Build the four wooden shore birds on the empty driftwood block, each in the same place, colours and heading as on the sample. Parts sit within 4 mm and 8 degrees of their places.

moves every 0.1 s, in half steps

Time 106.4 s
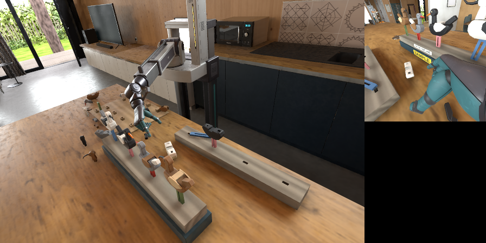C533 R449635447564574480469501405065t515490622i516603619m507536587r492531578l482532570e430597508

hold
hold
hold
R520498497503500508500t500504500i500498501
R550496495505502518500t500508501i500495502
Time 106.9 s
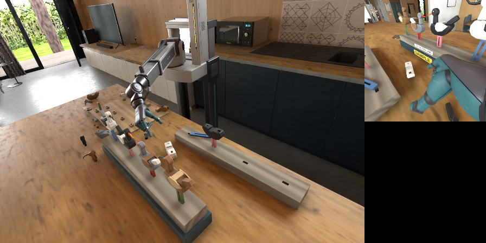C533 R452635446562576481469501405064t515491622i516603619m507536587r492531578l482532570e433596508

R575496493508502525500t500510500i499492502
R589496492510502531500t500511500i499490503
R595494488512502533500t500510495i500490499
R599496488512502535500t500511489i500492496
R599496488512502535500t500509487i500492490
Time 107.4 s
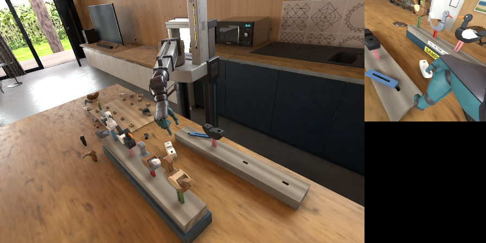C533 R475635444538592488467501406040t515508617i515589620m507536587r492531578l482532570e462588503

R597496488512502533500t501509489i501491486
R585498490510502529500t501509493i501490488
R571500491508502525500t501509495i501490493
R547508493507500516500t500505498i501491498
R524518496503500510500t501504498i501497499
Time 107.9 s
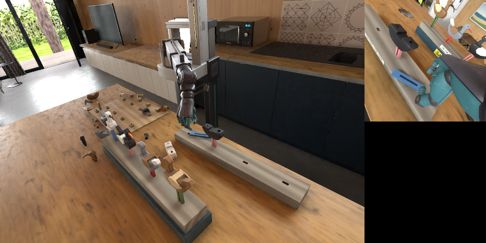C533 R496635442513599496465501406019t517521605i517574605m507536587r492531578l482532570e491585496

R506514498t501504499i501496500
R500504500t500502499i500498499m500500499r500500499
Ri500499500m499500500r499500500
Ri500499500
R498504500m500500501
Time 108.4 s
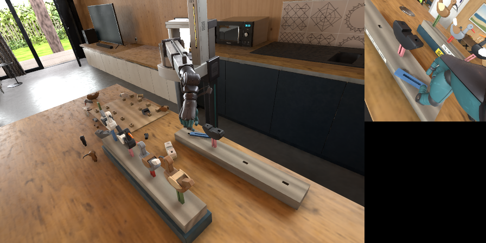C533 R497637442511599496465500406015t517524604i517571605m506536586r491531578l482532570e492586496

R498518500t500501500i500498500m501500500r500500499
R500532500t501504499i501496498m500499497r501499496l501500498
R500534500t501501500i499500500m500501500r500500499l500500501
R498526498i499501501m500500501
R498520500i499502501r500500501
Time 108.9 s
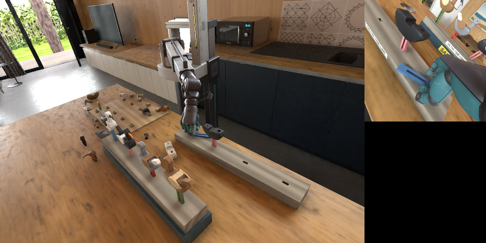C533 R498645441512599496465500406012t517526604i517570605m506536586r491531578l481532570e493592495

R496516500m500500501l501501501
R496514500
R498512500
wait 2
Rt500501500i500499501
Rt500505501i500496501
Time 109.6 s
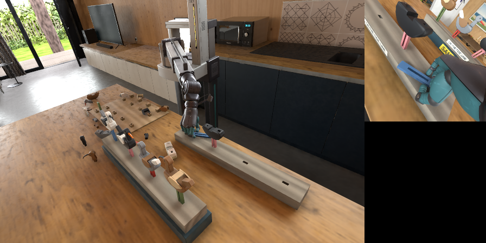C533 R498647441511599496465500406013t517526604i517570604m506536587r491531578l482532571e493595495

Rt500505500
hold
Ri501495500
Rt500501500
Rt500501500
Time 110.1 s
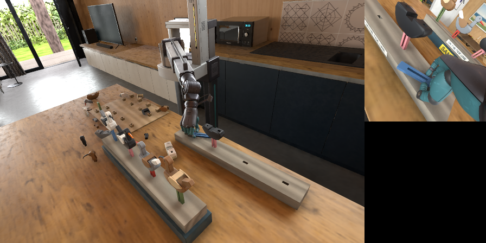C533 R497647441511599495465500406007t517531604i518568605m506536587r491531578l482532571e493595495

Rt500502500i500495499
Rt500502500
Rt500502500
Rt500502500i500498500
Rt500499500m500500499r500500499
Rt501501499i501496499m500498496r500499496l501499497
hold
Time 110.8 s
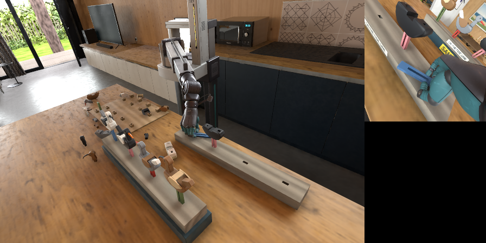C533 R498647441511599496465500406003t518532603i518565604m507535585r492531577l482532569e493595495

Rt501502499i501495499m500498496r500499496l502499496
Rt500503499m500498496r500499496l502499496
Rm500498496r500499496
Rm500499496r500499496l501499496
R498498502m500499496r500499496l501500497
R498494502m500499496r500499496
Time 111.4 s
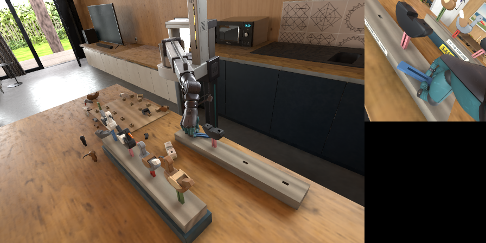C533 R498647441511599496465500406001t518533603i518564604m507533578r492529571l483530562e493595495

R498488500t500503499i500496499m500500496r500499496l501501498
R498484500
R496482500m500501498r500500497l500501499
R496480500t500502499i500498499m500501500r500501498l500500501
R498482500m500501502r500501499l500500502
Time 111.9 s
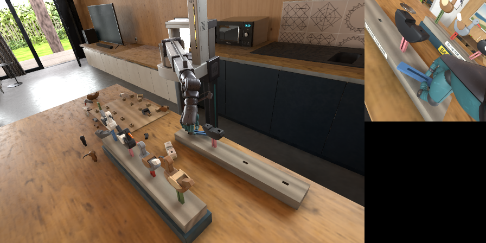C533 R498643441511599496465500406001t518532604i518564605m507533574r492529568l483531560e493591495

R498482500m500500503r499501501l500500503
R498480500m500500503l500500503
R498482500
R498490500
hold
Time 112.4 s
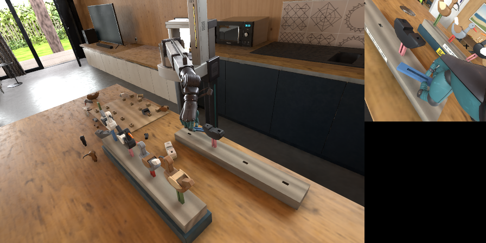C533 R498639441511599496465500406001t518532604i518564605m507533577r491530570l482531562e493588495

hold
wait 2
R496498506502498502500
R493496514502496504500
R493496516502496504500
R493496518502494506500
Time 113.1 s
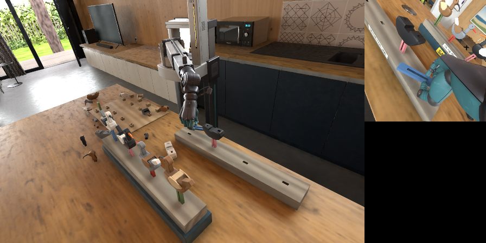C533 R497638444509600498468501405001t518532604i518564605m507533577r491530570l482531562e493587497

R492494524503492510500
R490494531505490514500
R487492539505486518500
R485488541505482522500
R486486533504480526500
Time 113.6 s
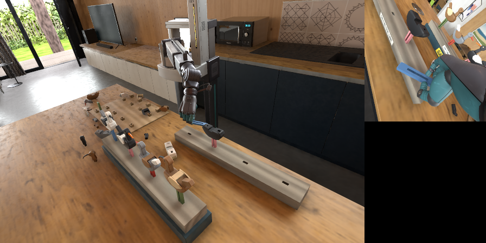C533 R494636454491600501481499402001t518532604i518564605m507533577r491530570l482531562e494585505

R486486523504480528500
R489486513504480530500
R494488506502480530500
R494488502500480528500
R492488501500478528500
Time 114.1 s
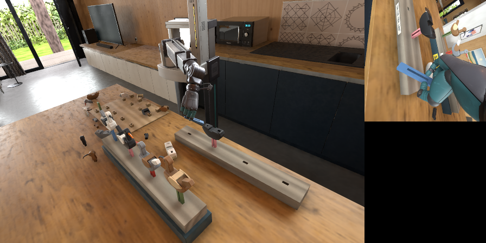C533 R491633457466594499498498400001t518532604i518564605m507533577r491530570l482531562e498584509

R492488501498478530500
R492488501496478530500
R492488503494480530500
R492488503494480528500
R494490504494478528500
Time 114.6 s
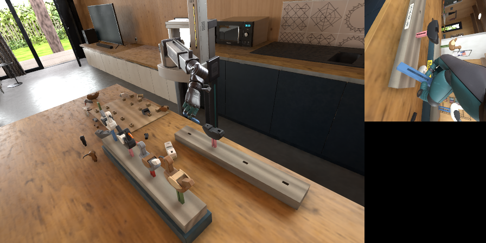C533 R489628457441579485522497402001t518532604i518564605m507533577r491530570l482531562e501586514

R492490503492478528500
R492490503490480527500
R492490505488480527500
R492490505488478527500
R490490503488478527500
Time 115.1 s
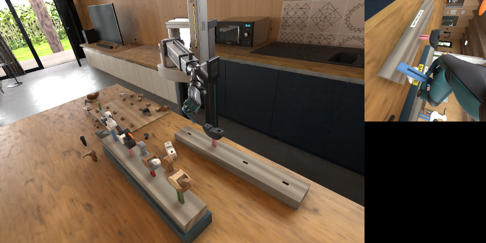C533 R487625457428559464542497409001t518532604i518564605m507533577r491530570l482531562e501590523

R490490503486480525500
R492490501484480525500
R495490492482478523500
R497490480482478523500
R502490466482478523500
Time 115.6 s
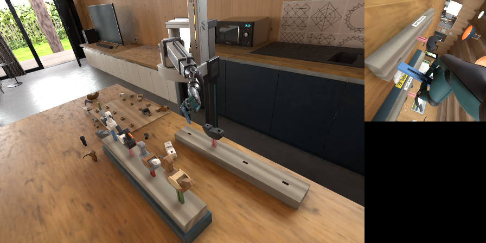C533 R486621454426534442560495420001t518532604i518564605m507533577r491530570l482531562e498597528

R505494456483480521500
R507496454485484517500i501496498
R505502460487486513500t500503499r500500499
R500518476491490507500m500500499r500500498l501500500
R499528492t500504499i500496498m500500498r500500497l501500499
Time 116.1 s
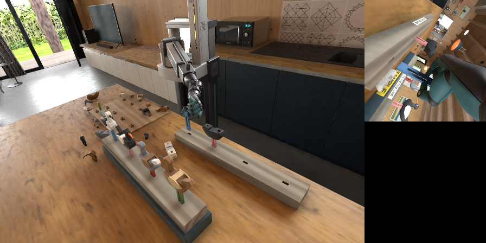C533 R488623444431518430570495429001t517532604i518564604m507533577r492530570l483531562e496605522

R498520498t500503500i500497499
R498506500500500500500t500502500m500501500r500500499l501500501
Rt500502499m500500502
Rr500500501l501501503
hold
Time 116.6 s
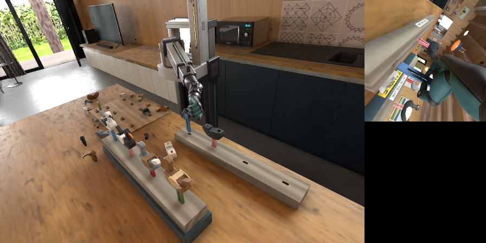C533 R488624444431518430571495429001t517532604i518564605m507533577r492530570l483531562e496607522

hold
R496498500
R494498500
hold
hold
hold
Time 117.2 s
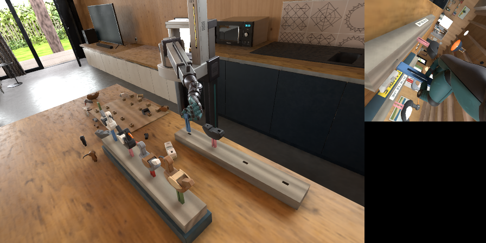C533 R488624444431518430571495429001t517532604i518564605m507533577r492530570l483531563e495607522

R500502498498504502500
R502506498496506502500
R502508500496506502500
R498510500498506502500
hold
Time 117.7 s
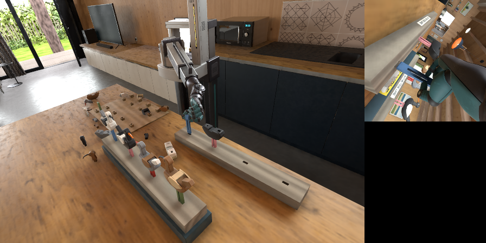C533 R488626443427515433567495426001t517532604i518564605m507533577r492530570l483531563e498610521

R498502500
hold
hold
R496500500
R496502500
R496504500
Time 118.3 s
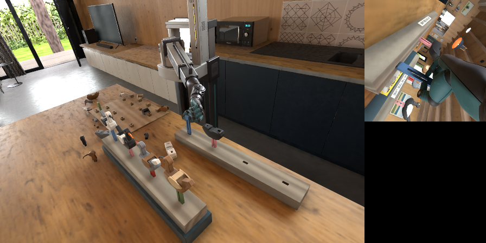C533 R488626444427515433567495426001t517532604i518564605m507533577r492530570l483531563e498610521

R496504500
R496504500
R498504500
R498504500
hold
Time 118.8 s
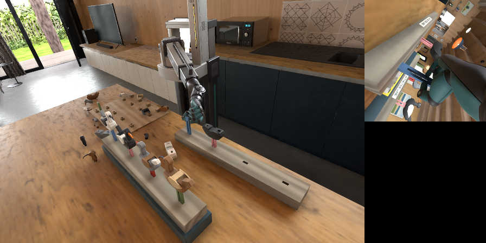C533 R488628444427515433567495426001t517532604i518564605m507533577r492530570l483531563e498611521

R496502500
hold
hold
hold
R498502500
R498506500
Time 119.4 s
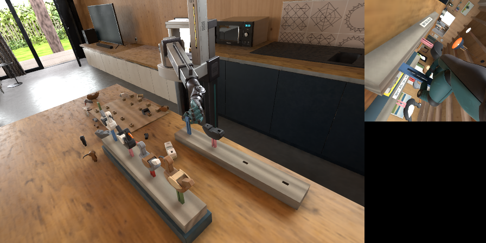C533 R488629444427515433567495426001t517532604i518564605m507533577r492530570l483531563e498612521

R498508500
R496508500
R496510500
R496510500
R498508500
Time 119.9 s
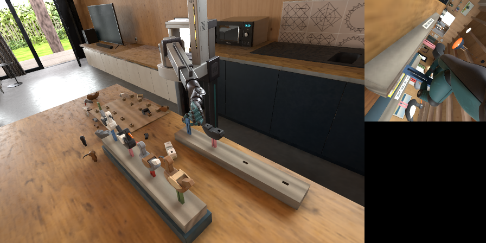C533 R488631444427515433567495426001t517532604i518564605m507533577r492530570l483531563e498614521

R498506500
R498504500
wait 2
Rt501502499i500498499
Rt500501500i500499500r500500499l500500501
Rt500499500i500501500r501500500l501500500
Rr499500500l501500500
Rt500499500i500501500r499500500l501500500
Rt500498500i500501500l499500500
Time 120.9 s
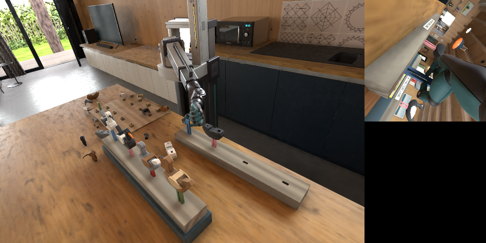C533 R488632444427515433567495426003t517531604i518565605m507533577r492530571l483531562e498615521

Rt500496500i500503500l500500501
Rt499493500i499506500m500501503r500500502l500500502
Rm500501505r500501503l500500504
Rt500497500m500502507r500501503l500501506
Rm500501503r500501503l500501506
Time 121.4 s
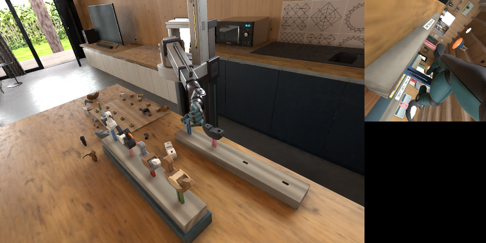C533 R488632444427515433567495426013t517524604i517571605m507534581r491530574l482531565e498615521

R502498504m499501503r500501503l500501504
R507496511m499501503
R511494513r500500501l500501502
R513492515m500501502
R519492519m500501501
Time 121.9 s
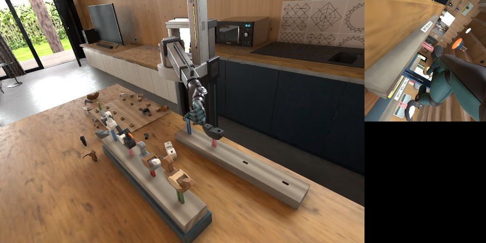C533 R491631446427515433567495426015t517524604i517571605m506535586r491531578l482532570e501614523

R522490524
R515494515
R502498504
hold
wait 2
Rt500498503i500504505m500502504
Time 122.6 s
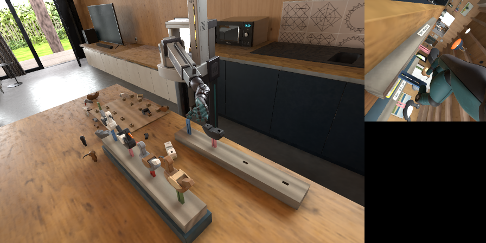C533 R495630449427515433567495426015t517524604i517571605m506536587r491531578l482532570e503613526

Rt501490511i499514512m499510518
Rt500478516i503524514m498536533
Rt497473514i505525509m500557531
Rt498477507i506517502m501551517
Ri505507499m502533503
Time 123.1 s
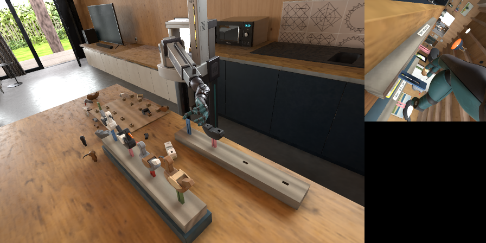C533 R495630449427515433567495426084t516496622i521600620m505588624r491531578l482532570e503613526

Rt500494500i503503499m501517499
hold
R498498500500502500500t499501500i500500501m500497500
R494494496502508494500t499505500i500496502m500491500
R491490491507514490500t500509500i500493502m500488500
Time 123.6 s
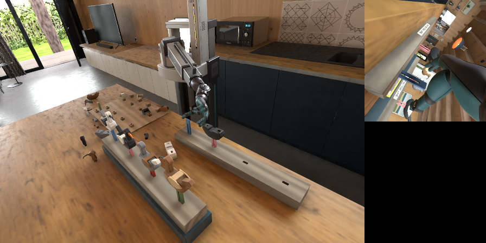C533 R494629449426517435565494424093t515492622i524602620m506599623r491531578l482532570e504612525

R489486487511522487500t500511500i500491503m500489500
R489482483513526481500t500510499i500490502m500489500
R487482481513528479500t500510500i500492502m500489500
R485480481514528477500t500510500i500492501m500489500
R485480483512528477500t500509500i500491500m500495500
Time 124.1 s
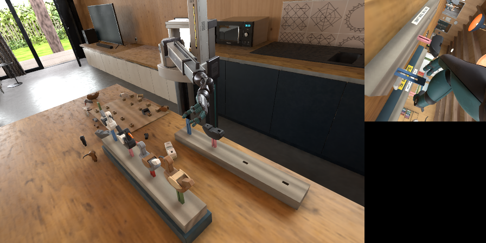C533 R491626446418537457544495411062t515508622i524588623m506582623r491531578l482532570e510601515

R483480483510528477500t500507500i500490500m500495500
R483480481510528477500t500506500i500496500
R483480481508530476500t500505500i500496500
R483480481506530476500t500498500m500498500
R481482481506528476500t500502499i499494500m500496499r500499496l501499497
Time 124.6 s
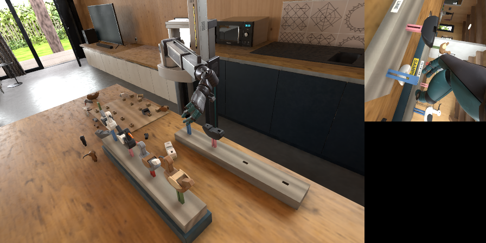C533 R487621442420558484517495402046t515517622i524579623m506576623r491531578l482532570e512589501

R481482483504528474500t500499500i500498500m501500500r500500499l500500501
R481482483502528474500m500501500r500500501
R481482483500528476500t500503500i500498500m500499500r500500501l500501501
R479486483500528476500t500501500i500501500m500501500l501501501
R479486483498530474500t500502500i500501500
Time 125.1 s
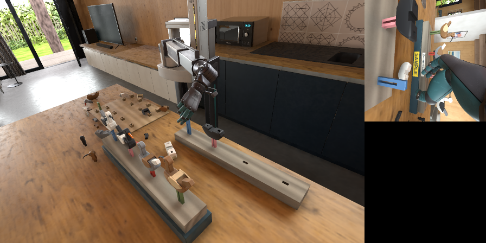C533 R484618438433574503492496400043t516518622i524575623m506575623r491531578l482532570e509578488

R481488483496530474500
R479490483496528476500
R479492485494528476500
R479494485493528478500
R479496485491528477500
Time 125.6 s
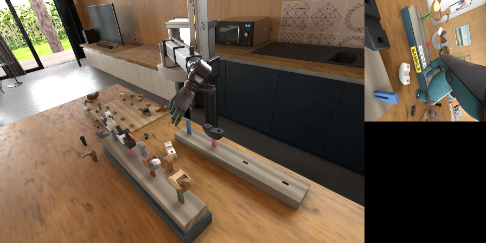C533 R479616434457589516461497408043t516519622i524577623m506576623r492531578l482532570e502571477

R481502485489528477500
R479508487487528477500
R479514487487528477500
R479518487487528479500
R481522487485528481500
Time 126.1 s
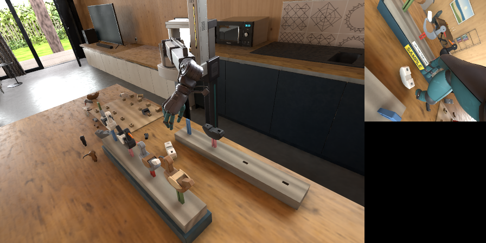C533 R476619430481597513437499422043t516519622i524577623m506576623r492531578l482533570e495571472

R479526489483528481500
R481528489483528481500
R481528489481528481500
R481528489481528483500
R481528491481528485500
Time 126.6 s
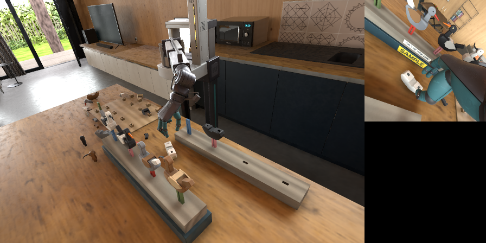C533 R471627426501600499418500442043t516519622i524577623m506576623r492531578l482533570e488577470

R483528491479528487500
R483526491479528487500
R485524491481524489500
R487522491483520491500
R490526495488514495500
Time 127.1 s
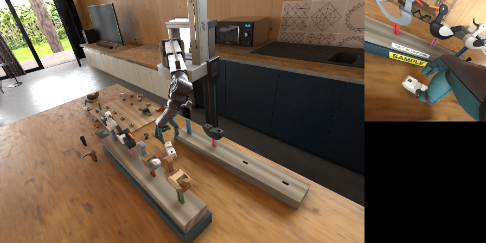C533 R468634423509598481408501462043t516519622i524577623m506576623r492531578l482532570e484585471

R494526498494508498500
R496516500
hold
hold
R498500500
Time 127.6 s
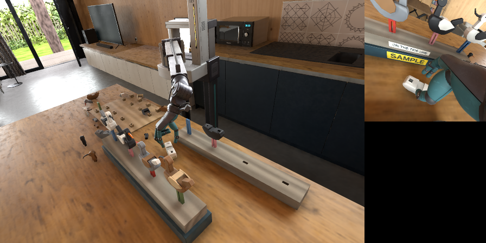C533 R467638422510597476406501467043t516519622i524577623m506576623r492531578l482533570e484589472

R498504500
R498520500
R498536500500500502500
R498536500
R498528500
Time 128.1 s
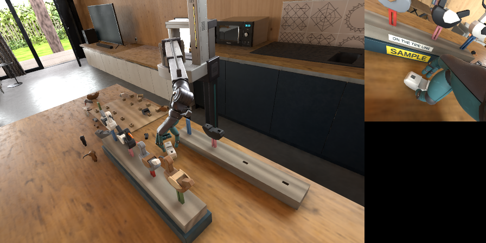C533 R468645422509597476406500467043t516519622i524577623m506576623r492531578l482533570e485594471

R498522500
R498518500
hold
hold
R496500502
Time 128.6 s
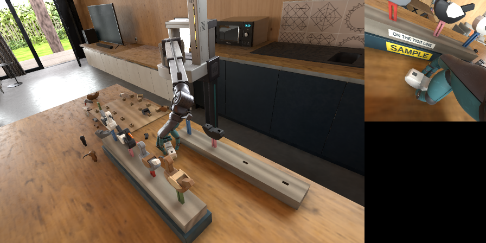C533 R468648422509597476406500467043t516519622i524577623m506576623r492531578l482532570e485598471

hold
R498500500
hold
hold
R500500500
hold
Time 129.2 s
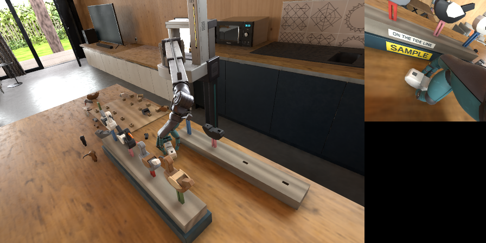C533 R468648422509597476406500467043t516519622i524577623m506576623r492531578l482532570e485598471

hold
hold
R496498502
R494498502498500498500
hold
R496498500
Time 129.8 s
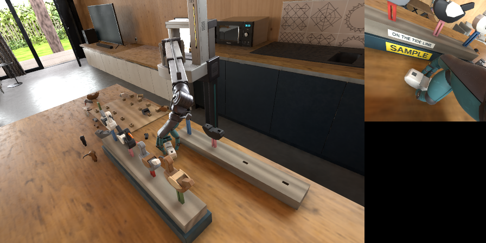C533 R467648422510597476406501467043t516519622i524577623m506576623r492531578l482532570e484598472

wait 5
R496500502
hold
hold
hold
Rt499503500i500497500m500497500
Rt499505500i500495500m500495500
